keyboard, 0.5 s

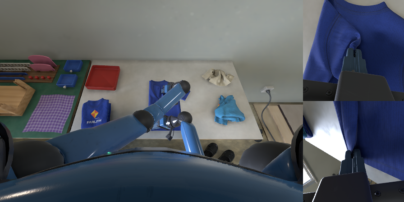R 7 760 220, -74 67 0, 67 74 -1, 4. L 86 759 483, -41 82 41, 91 38 15, 2. Base. Camera 784, 0 88 47, 100 0 0

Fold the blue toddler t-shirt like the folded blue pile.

R> a8 x4 L> a9 x2
